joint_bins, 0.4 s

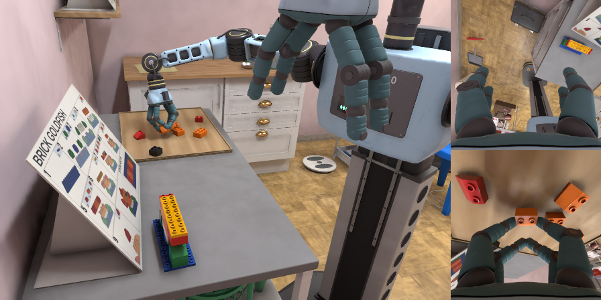R joints 59 95 -75 68 -67 86 -35, 324 -610 52, -2 30 -95, -100 -9 0, 25, tips 19 -20 130, 19 22 131, -19 5 126, -19 -5 126. L joints 127 6 -113 26 -57 115 -70, 559 163 406, 0 0 -100, 0 -100 0, 112, tips 19 66 131, 19 -66 131, -19 -66 131, -19 66 131. Torso joints 679. Base. Camera 837 367 511, -56 -69 -45, -79 61 4

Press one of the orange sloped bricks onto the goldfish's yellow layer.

150 126 144 193 117 134 219 23 128 128 128 128 128 128 128 128 128 128 128 128 127 124 128 121 127 130 125 255 128 128 128 128 128 128 128 128 128 128 128 128 127 128 128 128
